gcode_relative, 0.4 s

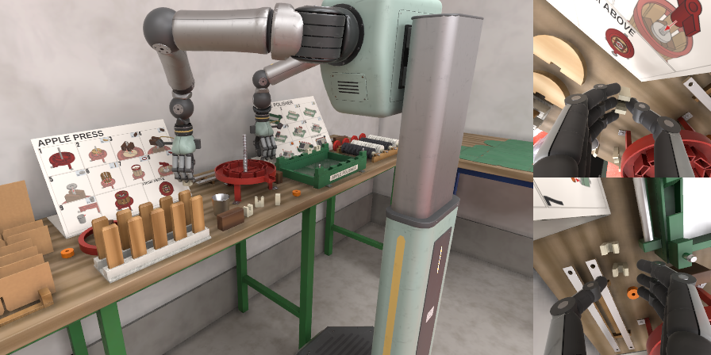R 614 -115 78, -1 0 -100, -98 20 1, 43, tips 0 -31 145, 23 30 147, 0 29 147, -23 30 146. L 568 287 95, 0 1 -100, 59 -81 -1, 11, tips 0 15 145, 23 -11 146, 0 -14 147, -23 -11 146. Base. Camera -430 884 499, 67 -66 -34, -70 -71 -1

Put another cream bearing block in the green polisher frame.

T1 G91 G1 X2.0 Y5.8 Z-2.3 A-0.2 B0.4 C-0.6 S43.9
T2 G91 G1 X0.0 Y0.0 Z0.0 A0.0 B0.0 C0.0 S0.0
